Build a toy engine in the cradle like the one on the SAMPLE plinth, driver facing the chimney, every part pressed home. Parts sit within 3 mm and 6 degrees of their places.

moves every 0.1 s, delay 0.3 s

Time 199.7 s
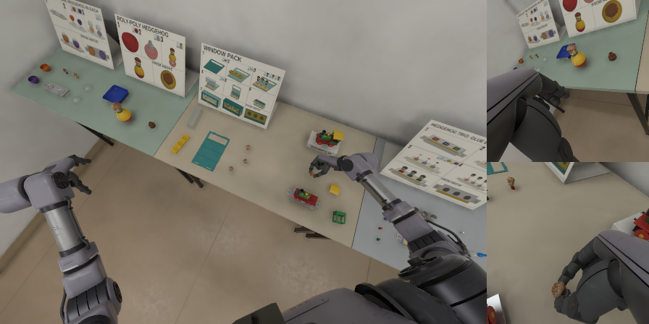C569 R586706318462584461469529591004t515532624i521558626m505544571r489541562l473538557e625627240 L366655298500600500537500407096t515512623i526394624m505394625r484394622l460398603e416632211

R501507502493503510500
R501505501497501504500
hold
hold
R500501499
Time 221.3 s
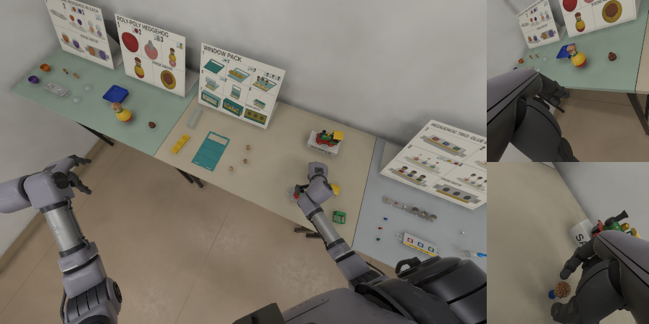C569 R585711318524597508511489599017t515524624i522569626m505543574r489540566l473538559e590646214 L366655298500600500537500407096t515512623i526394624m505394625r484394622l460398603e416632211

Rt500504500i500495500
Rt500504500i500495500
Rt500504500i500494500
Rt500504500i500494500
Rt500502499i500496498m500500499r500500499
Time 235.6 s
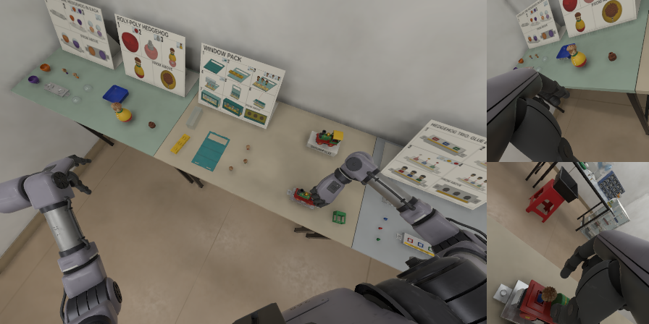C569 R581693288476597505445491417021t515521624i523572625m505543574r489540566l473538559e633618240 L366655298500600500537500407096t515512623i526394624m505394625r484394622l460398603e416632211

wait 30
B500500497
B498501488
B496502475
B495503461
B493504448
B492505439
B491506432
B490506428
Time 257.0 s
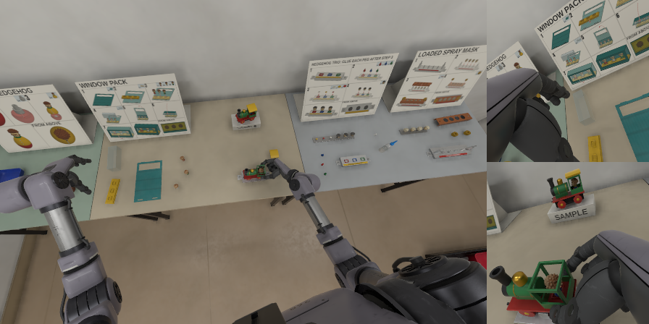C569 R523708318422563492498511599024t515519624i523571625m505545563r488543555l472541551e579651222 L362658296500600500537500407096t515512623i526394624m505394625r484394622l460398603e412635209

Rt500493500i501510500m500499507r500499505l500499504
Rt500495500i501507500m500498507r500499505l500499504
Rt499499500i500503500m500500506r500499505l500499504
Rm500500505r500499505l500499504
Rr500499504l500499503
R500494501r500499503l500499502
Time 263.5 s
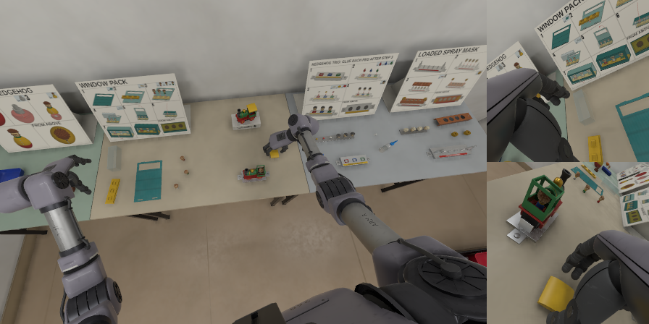C569 R539713345499600500401499488054t515512625i524581626m505580626r489540566l473538560e568637277 L362658296500600500537500407096t515512623i526394624m505394625r484394622l460398603e412635209

R500501500t499504500i499494500m500494500
Rt500504500i499494500m500494500
Rt500501500i499494500m500497500
Rt500500499i499494499m500500499
Rt501517497i499492498m500492497r500500499l500500499
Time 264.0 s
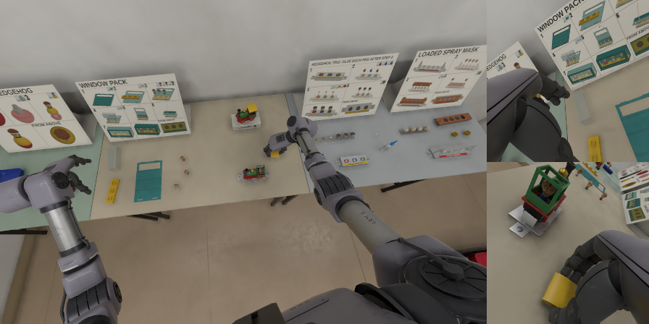C569 R539716345499600500401499488041t515517625i523573626m505572626r489540566l473538560e566636279 L362658297500600500537500407096t515512623i526394624m505394625r484394622l460398603e412635209

Rt503534491i499486496m500484494r500500497l500500497
Rt505545484i498481494m500480492
Rm500480492r500500497l500500497
Ri498479493m500478491r500500497l500500498
Rl500500498
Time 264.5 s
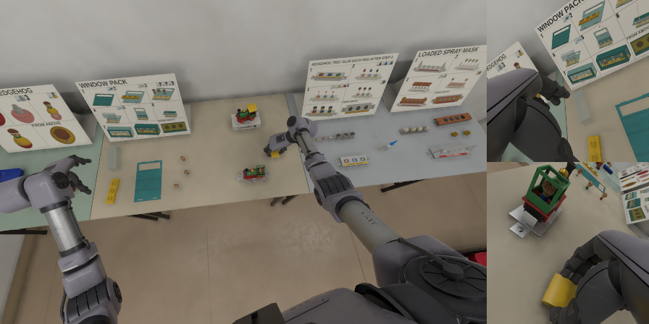C569 R539716345499600500401499488036t514518624i522570625m505569625r489540564l473538558e566636278 L362658296500600500537500407096t515512623i526394624m505394625r484394622l460398603e412635209

Rr500500497l500500498
hold
Rt505543483r500501497l500501498
hold
R500499500
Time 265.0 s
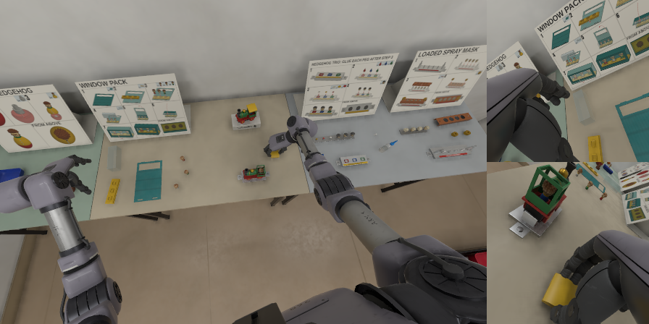C569 R539716345499600500401499488035t514519624i522570625m505569625r489540560l473538555e566636278 L362658296500600500537500407096t515512623i526394624m505394625r484394622l460398603e412635209

R500493500r500501498l500501498
R500484500
R498471497
R495460492
R490459484
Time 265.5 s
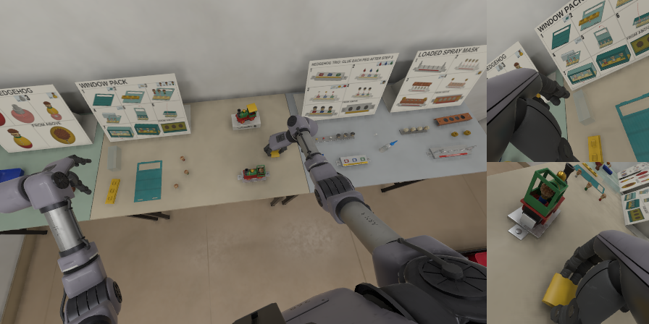C569 R539714345499600500401499488035t514519624i523570625m505570625r488542557l473539552e567636278 L362658296500600500537500407096t515512623i526394624m505394625r484394622l460398603e412635209

R485463478
R480471472500499500500
R476477467
R474485463
R474493463
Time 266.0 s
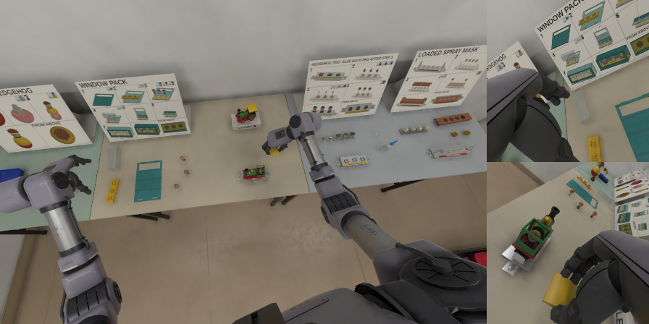C569 R534694338500600501401500488035t514519624i523570625m505570625r488542556l472539551e572643267 L362658296501600500537500407096t515512623i526394624m505394625r484394622l460398603e412634209

R476501467499499501500
R481506474
R489507485
R496505495499500500500t507543484r500501500l500501499
R499502500
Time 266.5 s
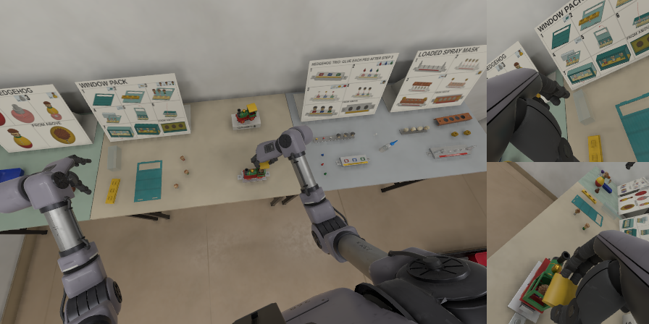C569 R521690319499600501401499486035t514519624i523570625m505570625r488542556l472539551e566649250 L362658296500600500537500407096t515512623i526394624m505394625r484394622l460398603e412634209

hold
R500500500
hold
hold
hold
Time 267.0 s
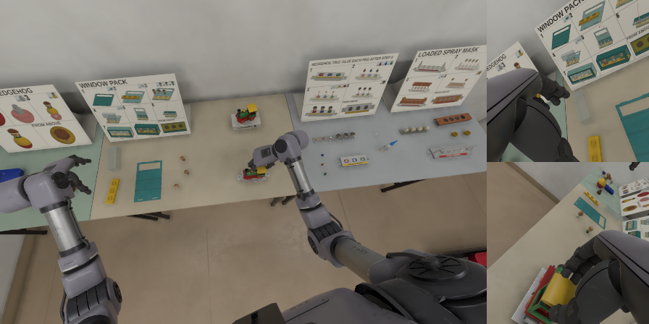C569 R519691317499600500401499486035t516519625i523570625m505569625r488543556l472540550e562650246 L362658296500600500537500407096t515512623i526394624m505394625r484394622l460398603e412635209

hold
hold
hold
hold
Rt504543483
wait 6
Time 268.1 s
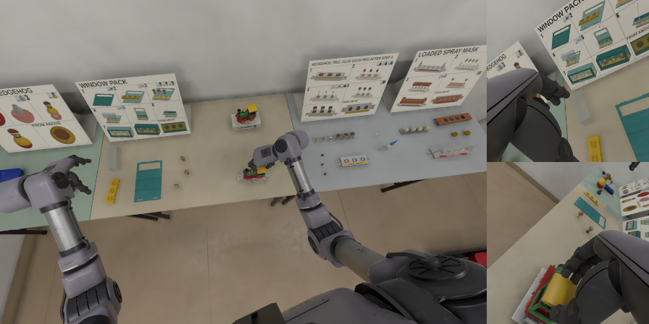C569 R519691317499600500401499486035t515519624i523570625m505569625r488543556l472540550e562650246 L362658296500600500537500407096t515512623i526394624m505394625r484394622l460398603e412635209

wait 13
R500503500500499499500
R501507501
R500507501
R500506500
R500505500
R500504499
R501504499
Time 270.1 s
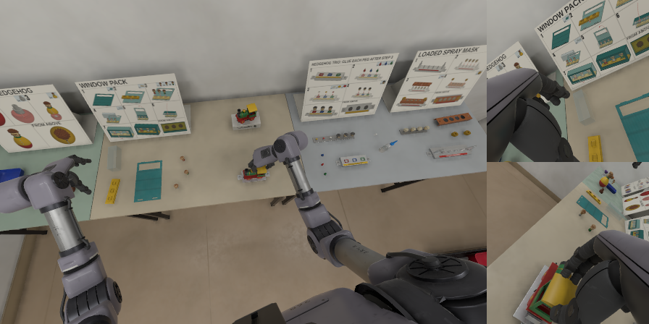C569 R519694317500600500401500485035t515519624i522570625m505569625r488543556l472540550e562650247 L362658296500600500537500407096t515512623i526394624m505394625r484394622l460398603e412635209

R501504499
R501506498
R501507498
R502509497499500499500
R502510496
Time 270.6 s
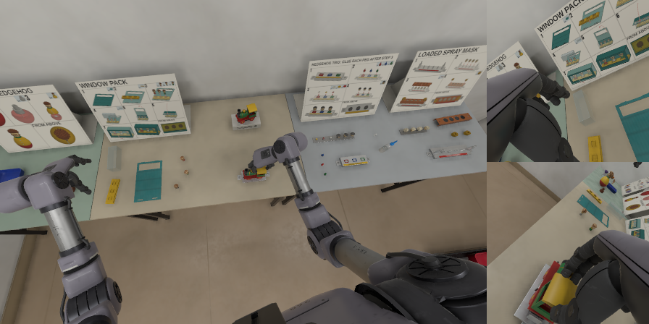C569 R519695317500600500401500485035t515519624i522570625m505569625r488543556l472540550e562650246 L362658297500600500537500407096t515512623i526394624m505394625r484394622l460398603e412635209

hold
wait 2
R502508497
R501504498
R500500500500500500500
R500499500
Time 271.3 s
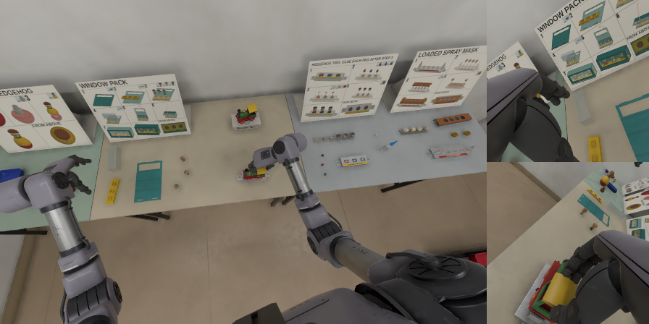C569 R519696317500600500401500485035t514519624i522569625m505569625r488543556l472540550e562650246 L362658297500600500537500407096t515512623i526394624m505394625r484394622l460398603e412635209

R500500500
hold
hold
hold
hold
Rt503535489i499483495m500483493
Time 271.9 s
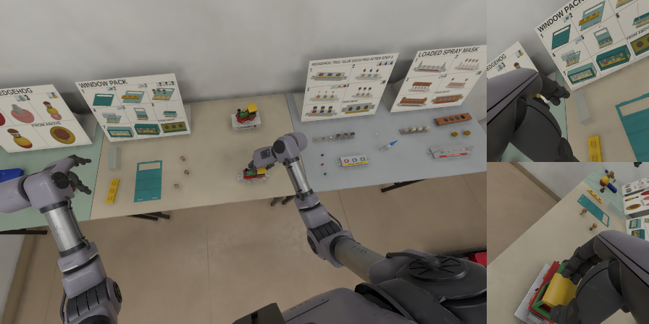C569 R519695317500600500401500485036t514519624i522570625m505569625r488543556l472540550e562650246 L362657296500600500537500407096t515512623i526394624m505394625r484394622l460398603e412635209

Rt501514498i499493499m500493498
Rt500499500i500501500m500500501
Rm500501500
Ri500501500
Rt500500499i500501500m500501500
Rt500498500i500502500m500502500
Rt500496500i501506500m500506500r500499502l500499502
Rt501495500i501508500m500509499r500498506l500499504
Rt501498500i501506500m500507500r500497507l500499504
Rt500501500r500498506l500499505
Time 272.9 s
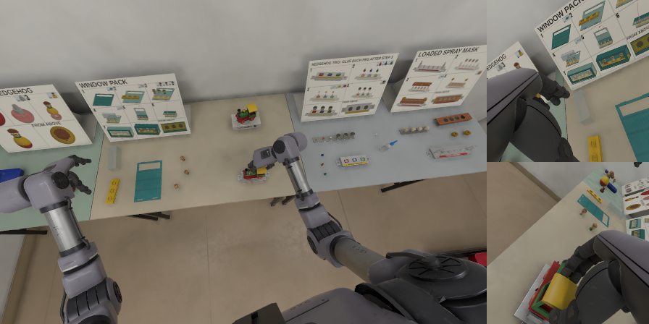C569 R519695317500600500401500485043t514515624i523573625m505572626r488543556l472540550e562650246 L362658296500600500537500407096t515512623i526394624m505394625r484394622l460398603e412635209

Rt500502500m500504501r500500504l500499504
Rr500500503l500499504
R499495500m500505501
R499489500
R500487500m500502500l500500501
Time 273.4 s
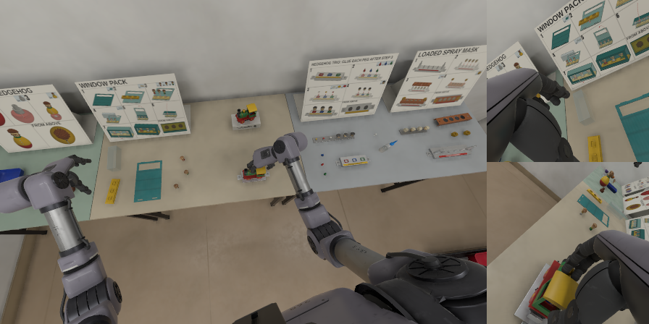C569 R519695317500600500401500485050t515513624i523580625m505578625r489540565l473538557e562650246 L362658297500600500537500407096t515512623i526394624m505394625r484394622l460398603e412635209

R501487500m500498500
R500478499
R500467497
R500460493
R500459488
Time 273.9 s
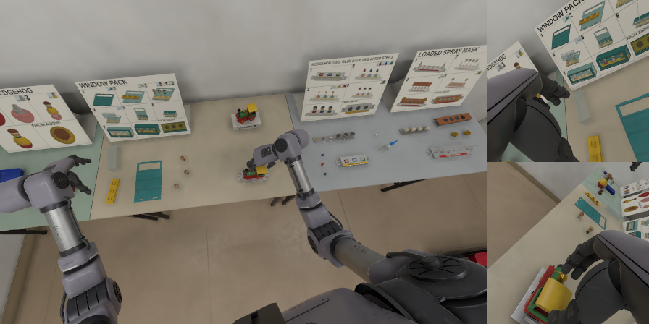C569 R519689317500600500401500485052t515514624i523580625m505581626r489540566l473538560e562650247 L362658296500600500537500407096t515512623i526394624m505394625r484394622l460398603e412635209

R499464484
R499473484
R499484489
hold
hold
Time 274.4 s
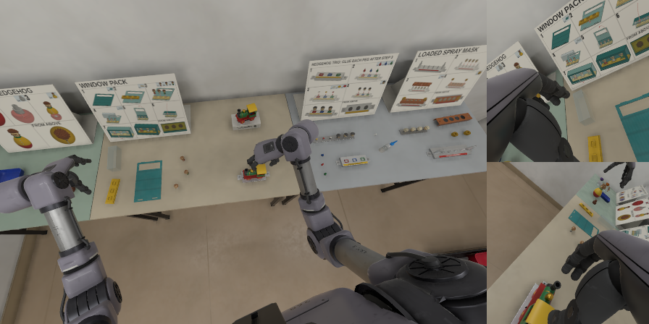C569 R519669311500600501401500486051t515514624i523580625m505580626r489540566l473538560e562650246 L362658297500600500537500407096t515512623i526394624m505394625r484394622l460398603e412635209

hold
hold
hold
hold
hold
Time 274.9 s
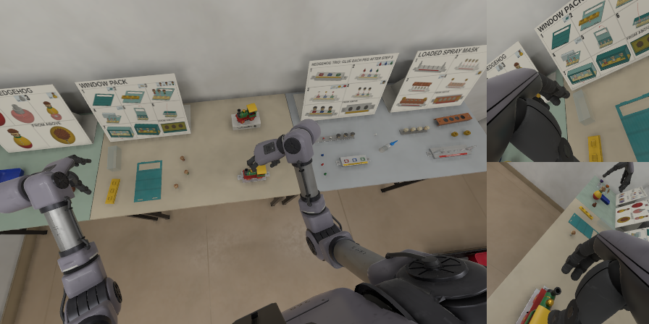C569 R519666309500600500401500485051t515514624i523580625m505580626r489540566l473538560e561650246 L362658296500600500537500407096t515512623i526394624m505394625r484394622l460398603e412635209

hold
hold
hold
hold
hold
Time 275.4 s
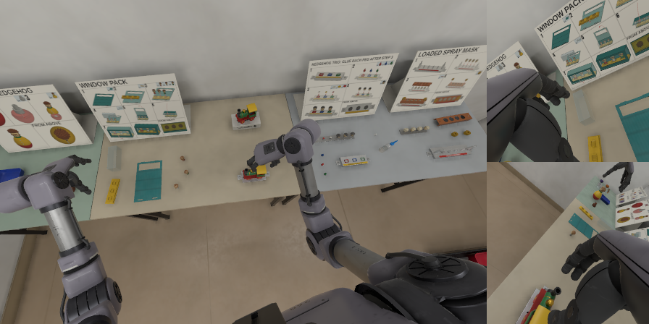C569 R519666309500600500401500485051t515514624i523580625m505580626r489540566l473538560e561650246 L362658296500600500537500407096t515512623i526394624m505394625r484394622l460398603e412635209

hold
hold
hold
hold
hold
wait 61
done
